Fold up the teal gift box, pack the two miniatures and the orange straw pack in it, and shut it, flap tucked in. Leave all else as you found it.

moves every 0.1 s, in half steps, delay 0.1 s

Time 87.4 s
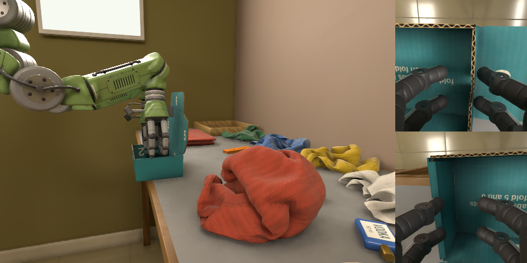C509 R470544422505598480473521594035t519475649i518526647m482526647r482474647e409500387 L458551462505598482473518594034t518526646i518476647m482476647r482524646e380506460

R510522450529500507500t500491499i500509500m500509500r500491500 L480448538483500496500t500498501i500501500m500501500r500498501
R507542459525500505500t500485499i500515500m500515500r500485500 L471470549483500496500t500497500i500507499m500506499r500495499
R504556480517500504500t500483499i500517500m500517500r500483500 L463494558480500496500t500499500i500503500m500503500r500498500
R500558497r500487500 L452510570478500495500t500497499i500504499m500504499r500496499
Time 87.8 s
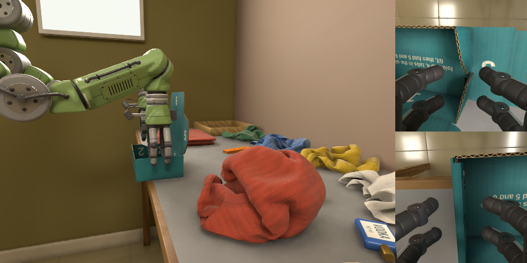C509 R472548414501600498473502596051t519466648i518533647m482533647r482467647e407505378 L454540469510594468474533591034t518526647i518475647m482475647r482525647e378502465

R497552503 L443520578476500494500t500492498i500509497m500509497r500490497
R493544501 L436530579476500494500t500499500i500502500m500502500r500498500
R493534498 L431538570476500494500t500501501i500497501m500498501r500502501
R493524495i500502500m500502500 L437540559479500494500
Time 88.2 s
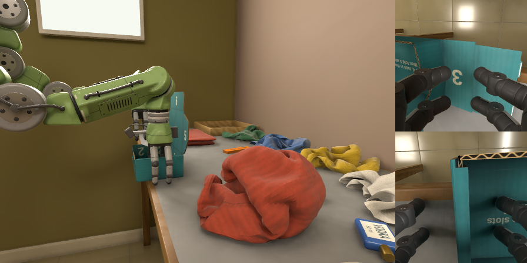C509 R473559414499600502473498596074t519454647i518544647m482544646r482455647e406509376 L443544485514587452476550583022t518520645i518482645m482482645r482518645e371503471

L450540546483500496500
Ri500503501 L464546528490500498500
R495522494m500503501 L477552509
L483552496500500500500
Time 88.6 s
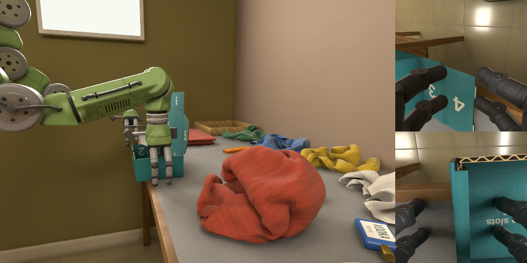C509 R472559414500600503473497596074t519454647i518544646m482544646r482454646e406509376 L431553495517579441478561576030t518523647i518477647m482477647r482523647e367505476

Ri500504502m500504501 L488544492
L495526494
Rm500504501
Ri500504502
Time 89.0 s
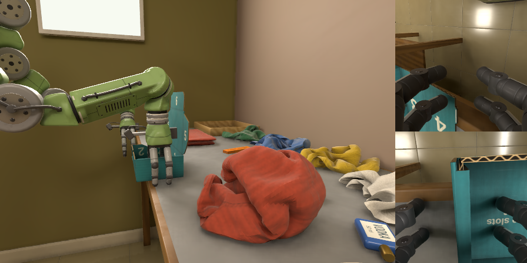C509 R473559414500600503472497596074t519454647i518545646m482545646r482455646e406509376 L428562494517579441478562576031t518523647i518477647m482477647r482523647e366509474

R493522495496500501500t500499499m500504500r500498500
Rm500505500
Ri500505501
Rm500502500 L501500492
